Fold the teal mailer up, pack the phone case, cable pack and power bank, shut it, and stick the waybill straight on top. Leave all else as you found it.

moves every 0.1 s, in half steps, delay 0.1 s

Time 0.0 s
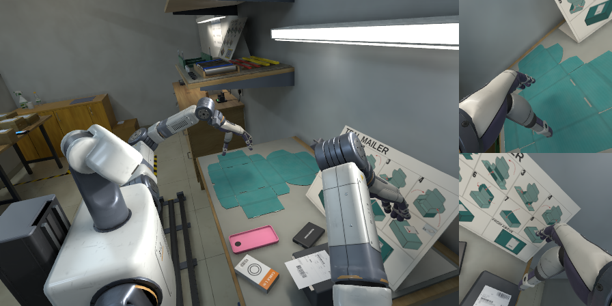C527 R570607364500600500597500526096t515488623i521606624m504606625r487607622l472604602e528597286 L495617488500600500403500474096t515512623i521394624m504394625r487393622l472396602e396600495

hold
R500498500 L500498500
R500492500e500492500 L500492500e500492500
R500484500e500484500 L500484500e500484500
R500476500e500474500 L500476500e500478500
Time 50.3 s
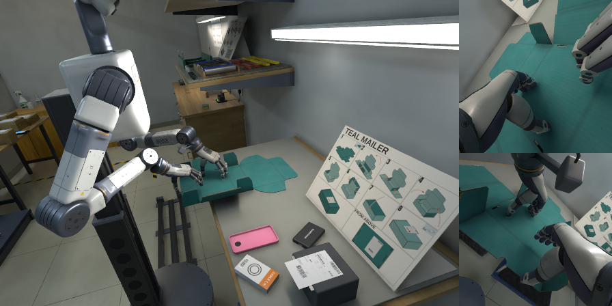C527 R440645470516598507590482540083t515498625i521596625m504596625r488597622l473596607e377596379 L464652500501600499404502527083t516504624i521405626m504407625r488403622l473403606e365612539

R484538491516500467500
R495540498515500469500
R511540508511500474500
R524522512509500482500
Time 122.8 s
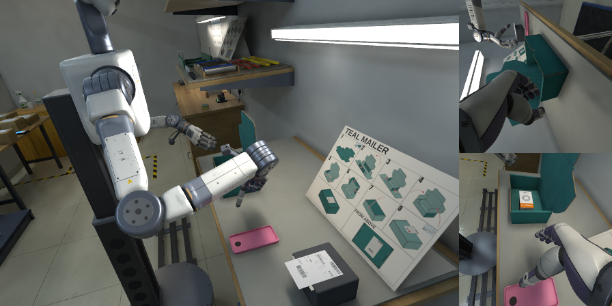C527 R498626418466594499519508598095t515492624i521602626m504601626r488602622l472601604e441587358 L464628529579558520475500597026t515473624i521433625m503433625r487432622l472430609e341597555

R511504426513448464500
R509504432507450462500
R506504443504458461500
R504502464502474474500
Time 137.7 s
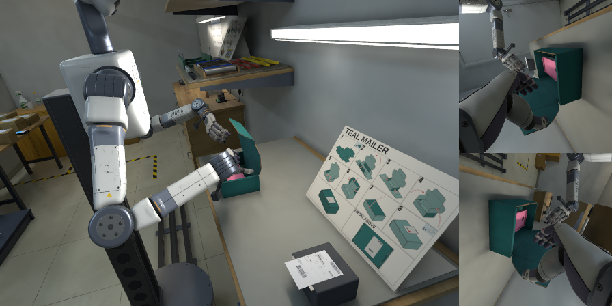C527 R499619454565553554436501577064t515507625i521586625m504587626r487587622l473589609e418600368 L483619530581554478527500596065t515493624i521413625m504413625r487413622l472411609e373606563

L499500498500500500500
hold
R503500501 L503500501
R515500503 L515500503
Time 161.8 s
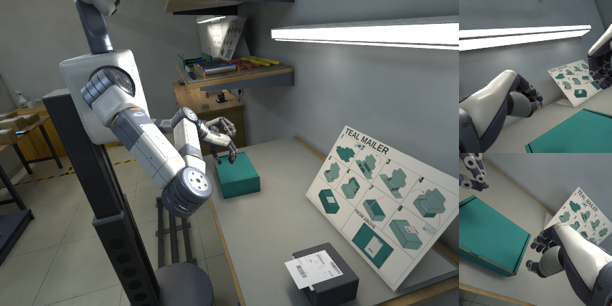C527 R483613462508600502598492519026t515526625i521567625m504567625r488568622l473570609e465586376 L490608505560559446437577512000t515459624i521449626m504450625r488449621l473447610e372605564

L526522481526526527500
L530526500529516532500
L529528516530506536500e565510486
L532526531531496538500e564508484
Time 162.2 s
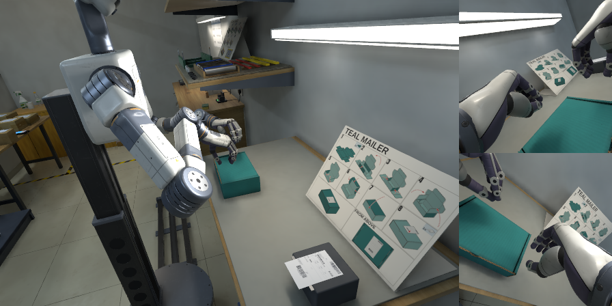C527 R483613462508600501598492519026t515526625i521567625m504567625r488568622l473570609e465586376 L495613502537579451427558536000t515459624i521449626m504450625r488449621l473447610e387607562

L530520540530488536500e561502488
L531514549529482532500e559498491
L527508551525476530500e552498491
L523502547520476525500e545496492
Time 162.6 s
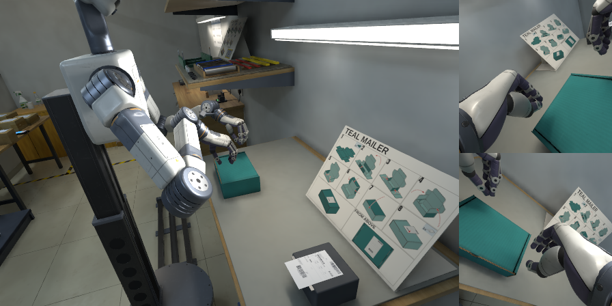C527 R483613462508600502598492519026t515526625i521567625m504567625r488568622l473570609e465586376 L501618512519594471412529537000t515459624i521449626m504450625r488449621l473447610e399607560

L518498543516476521500e537496494
L512496535513480516500e529496496
L507496526508486511500e520496496
L505496513506492506500
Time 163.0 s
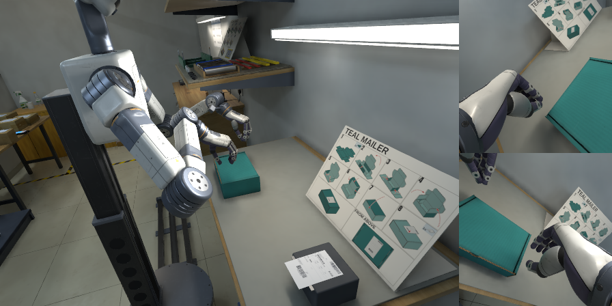C527 R483613462508600502598492519026t515526625i521567625m504567625r488568622l473570609e465586376 L504618521509598484404513525000t515459624i521449626m504450625r488449621l473447610e405607559

hold
hold
hold
hold
hold
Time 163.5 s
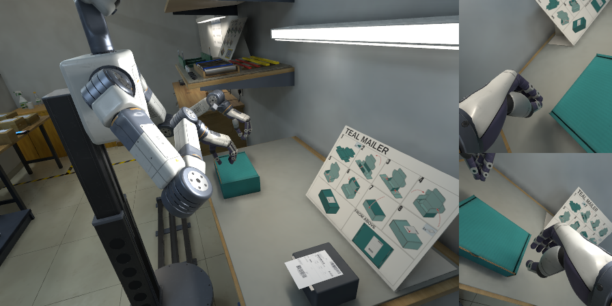C527 R483613462508600502598492519026t515526625i521567625m504567625r488568622l473570609e465586376 L504617522508599485403511523000t515459624i521449626m504450625r488449621l473447610e406606559

R503500501
R508500507504502500500
R516500512510502497500e488510499
R525500516514502497500e480516497
R533500519519504497500e475518495
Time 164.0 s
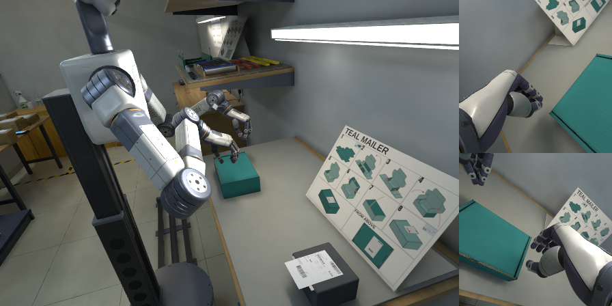C527 R486613464509599507598489518026t515526625i521567625m504567625r488568622l473570609e463588375 L504618522508599485403511523000t515459624i521449626m504450625r488449621l473447610e406607559

R543498520522506495500e471518493
R552498518523506492500e465520494
R562498510526506489500e458520488
R571498501527508486500e451522485
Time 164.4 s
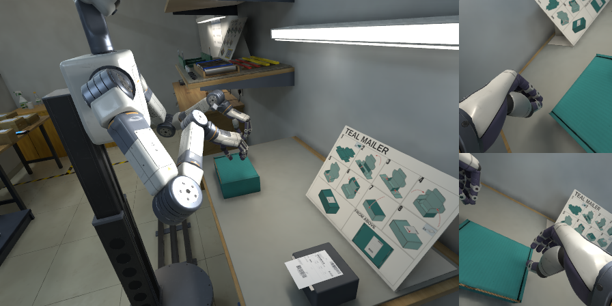C527 R497612469515596523598482511026t515526625i521567625m504567625r488568622l473570609e457592374 L504617522508599485403511523000t515459624i521449626m504450625r488449621l473447610e406607559

R579498487527510483500e446520483
R585500473526512481500e440520484 L500500500
R589502455525512478500e434518483
R585506434521512475500e429516481
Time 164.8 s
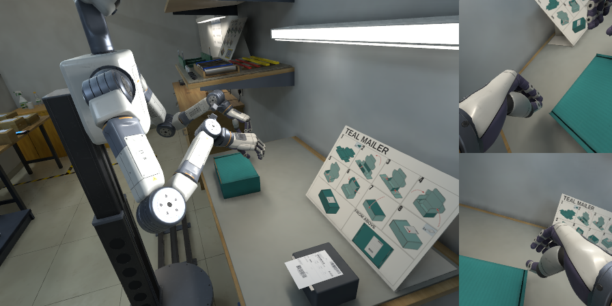C527 R515612464529588539595469499026t515526625i521567625m504567625r488568622l473570609e445596371 L504618522508599485403511523000t515459624i521449626m504450625r488449621l473447610e406606559

R581508414515512474500e426514480
R574512393511512474500e422510480
R563516376506512472500e422504480
R549520358499510473500e419498480
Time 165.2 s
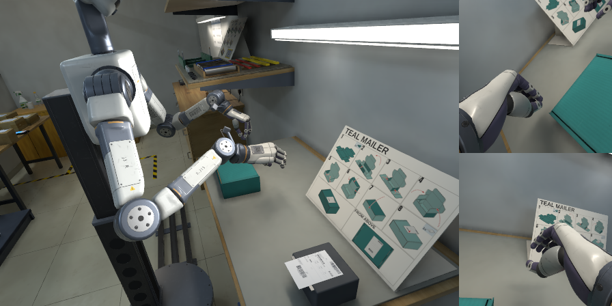C527 R532614443547577543587452489026t515526625i521567625m504567625r488568622l473570609e429597366 L504618522508599485403511523000t515459624i521449626m504450625r488449621l473447610e406607559

R531522350495508473500
R515522345491506475500
R498520343486504478500
R484516341483502480500
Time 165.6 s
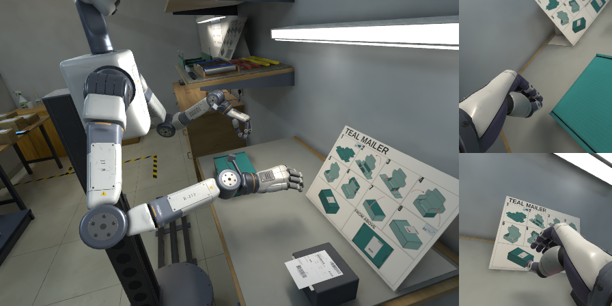C527 R536618410562570536577437489026t515526625i521567625m504567625r488568622l473570609e413594361 L504618522508599485403511523000t515459624i521449626m504450625r488449621l473447610e406606559

R469514347480500483500
R458510357480498488500
R451506365479496491500
R447502379480496492500
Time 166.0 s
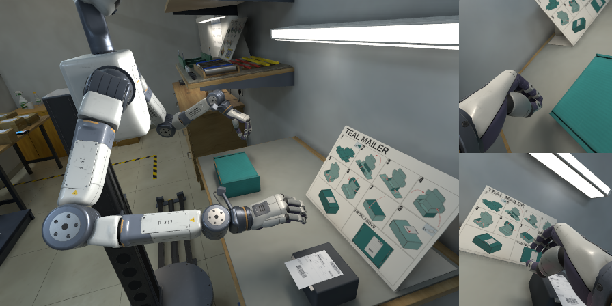C527 R530620382568568528571430498026t515526625i521567625m504567625r488568622l473570609e402590358 L504618522508599485403511523000t515459624i521449626m504450625r488449621l473447610e406606559

R445498391479496495500e452474491
R447496408483494498500e460478494
R452494422486494499500
R458494434487496500500
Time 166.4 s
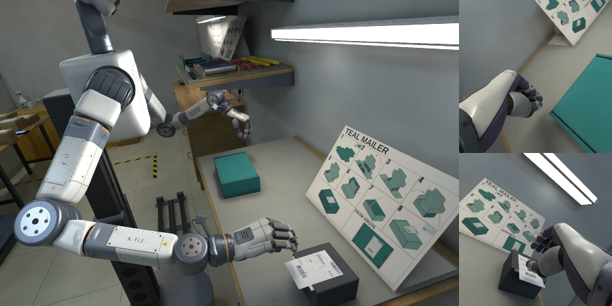C527 R518620360569569521569428511026t515526625i521567625m504567625r488568622l473570609e392585356 L504618522508599485403511523000t515459624i521449626m504450625r488449621l473447610e406606559

R467494450489496501500
R475496466493496499500
R485498481
R494500492498500501500
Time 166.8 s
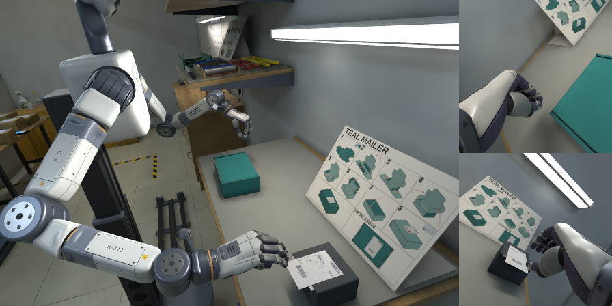C527 R511619350569570518568429518026t515526625i521567625m504567625r488568622l473570609e387580354 L504618522508599485403511523000t515459624i521449626m504450625r488449621l473447610e406607559

hold
hold
R504524500502500487500
R506548499506500477500e523586569
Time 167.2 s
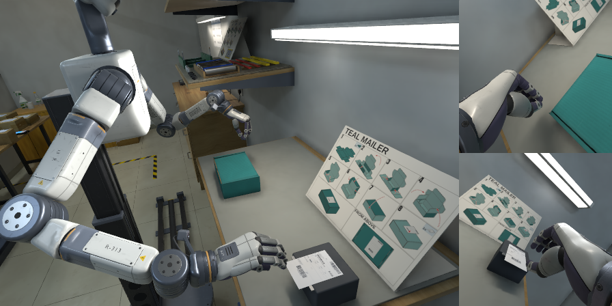C527 R511620349570569518566427518026t515526625i521567625m504567625r488568622l473570609e388583356 L504617522508599485403511523000t515459624i521449626m504450625r488449621l473447610e406606559

R507566501509502470500
R510564502508502468500
R519560506507500471500
R530548509507500478500
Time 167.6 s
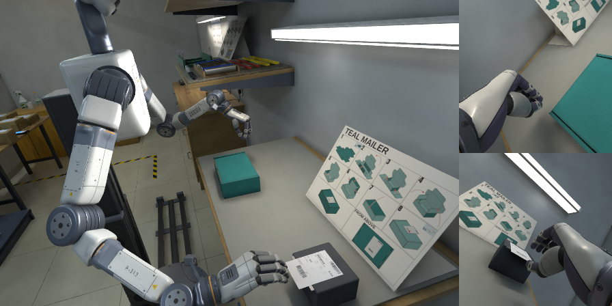C527 R514632350584550522549414513026t515526625i521567625m504567625r488568622l473570609e399600371 L504618522508599485403511523000t515459624i521449626m504450625r488449621l473447610e406606559

R537530510502500487500
R539512509
R536500508
R532500508
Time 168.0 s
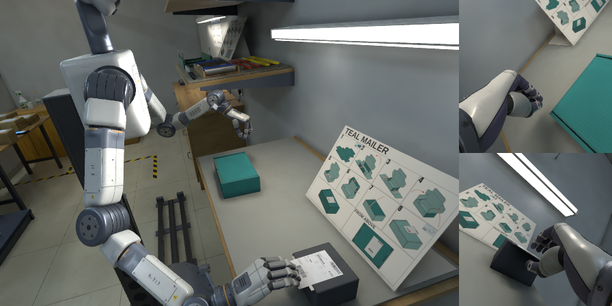C527 R522636352586545522544411512026t515526625i521567625m504567625r488568622l473570609e409604374 L504618522508599485403511523000t515459624i521449626m504450625r488449621l473447610e406606559

R521500505
hold
hold
Rt500506500i500495500m500495500r500495500l500495500
hold
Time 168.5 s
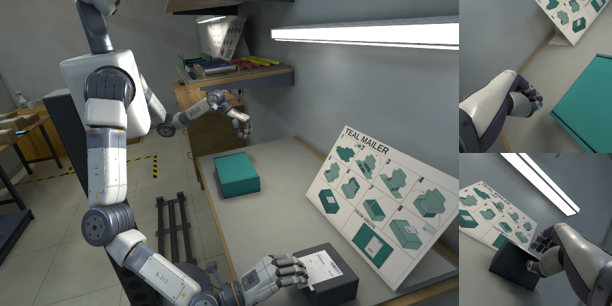C527 R525636353586545522544411512026t515527625i521567625m504567625r488568622l473570609e411604374 L504618522508599485403511523000t515459624i521449626m504450625r488449621l473447610e406606559

Rt500506500i500494500m500495500r500494500l500495500
Rt500505500i500494500m500495500r500494500l500495500
Rt500505500i500494500m500495500r500494500l500495500
Rt500505500i500494500m500494500r500494500l500495500
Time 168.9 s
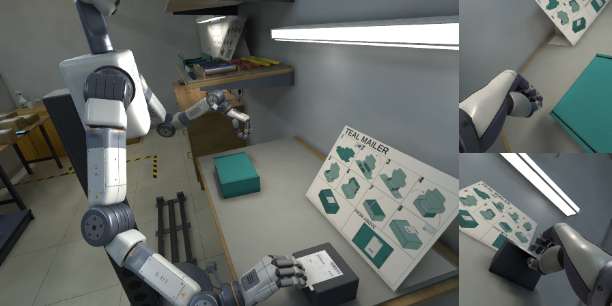C527 R525636353586545522544411512011t515534625i521559626m504560626r488560622l473563609e411604374 L504618522508599485403511523000t515459624i521449626m504450625r488449621l473447610e406606559

Rt500505500i500494500m500494500r500494500l500495500
Rt500505500i500494500m500494500r500494500l500495500
Rt500505500i500498500m500495500l500495500
Rt501508497i499494498m500498499r500495499l500493500e495492487
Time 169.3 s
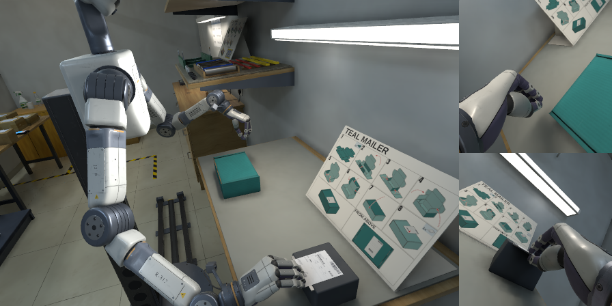C527 R525636353586545522544411512001t515538625i521554627m504554626r488552622l473557609e411604374 L504617522508599485403511523000t515459624i521449626m504450625r488449621l473447610e406606559

Rt502517493i499491496m500497497e493480470
Rt503523490i499489495m500495496e493474461
Rt502521491i499490495r501496498e495472460
Ri499490495m501497498e497472461
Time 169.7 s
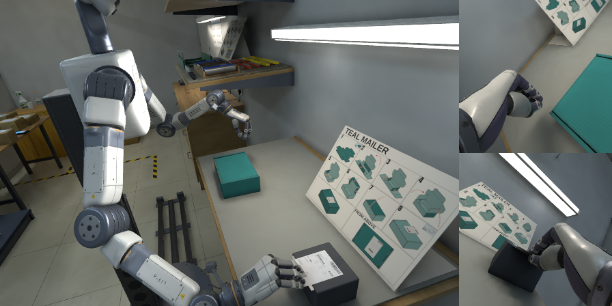C527 R525635353587545522543411512000t515540624i521552626m504552625r487551622l473551609e409599367 L504618522508599485403511523000t515459624i521449626m504450625r488449621l473447610e406607559

Ri500490495e500470462
Ri500490495e503468462
Re506468465
Re509468466
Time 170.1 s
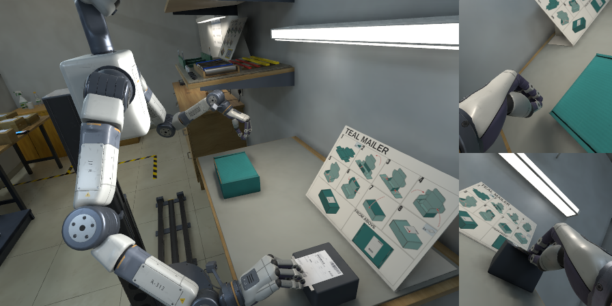C527 R525635353587545522543411512000t515540624i521551626m505552624r488550622l473550609e410593359 L504617522508599485403511523000t515459624i521449626m504450625r488449621l473447610e406606559

Re513466466
Re516466467
Re517466468
Re521466471
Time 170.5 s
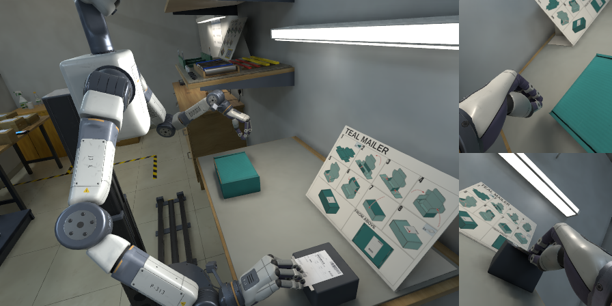C527 R525635353587545522543411512000t515540624i521551626m505552624r488551622l473550609e413586352 L504618522508599485403511523000t515459624i521449626m504450625r488449621l473447610e406607559

Re523466472
Ri499490494m500498499e527466474
Re528466476
Re532468479
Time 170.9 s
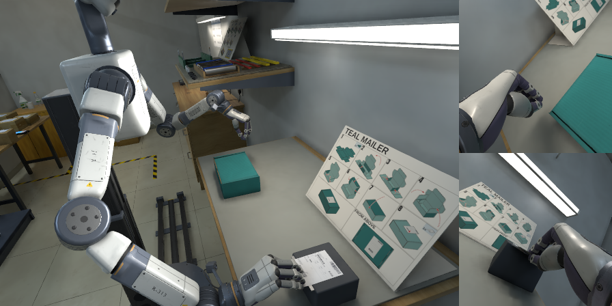C527 R525636353587545522543411512000t515541624i520553626m505553624r488551622l473550609e419579347 L504618522508599485403511523000t515459624i521449626m504450625r488449621l473447610e406606559

Re534468482
Re535470484
Re535470486
R499502498e535472488
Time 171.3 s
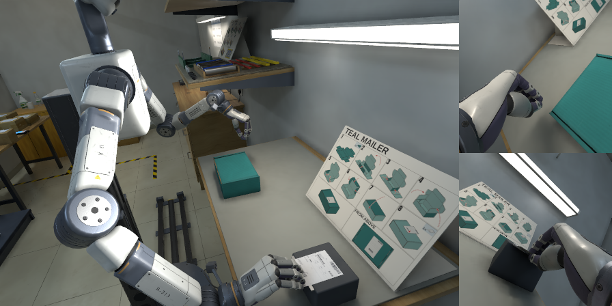C527 R525636353587545522543411512000t515542624i520553625m505553624r487551622l473550609e426573344 L504618522508599485403511523000t515459624i521449626m504450625r488449621l473447610e406607559

R499492498e523470488
R499478498e512466484
R499462498
R498454496t502517492i500488495
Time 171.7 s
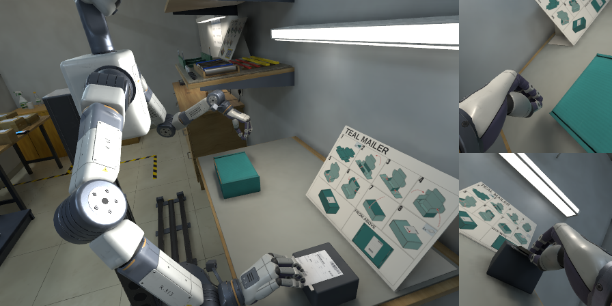C527 R525633353586545522544411512000t515543623i520553625m505553624r488549621l473550609e429565341 L504618522508599485403511523000t515459624i521449626m504450625r488449621l473447610e406606559

R499448498
R500448500
R501448502
R503448501
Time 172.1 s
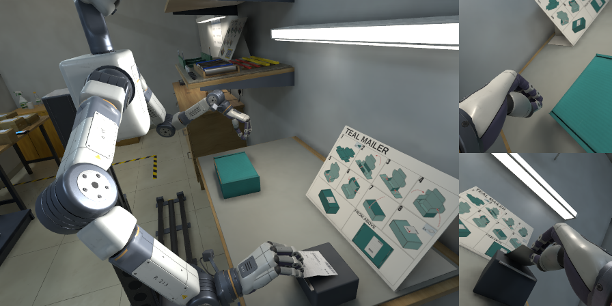C527 R524622352586546522544411512000t515543623i521553625m504554625r488547620l473550609e431553336 L504618522508599485403511523000t515459624i521449626m504450625r488449621l473447610e406606559

R500438504
R496426514
R482440543
R466470577500502500500t503515493m500495498
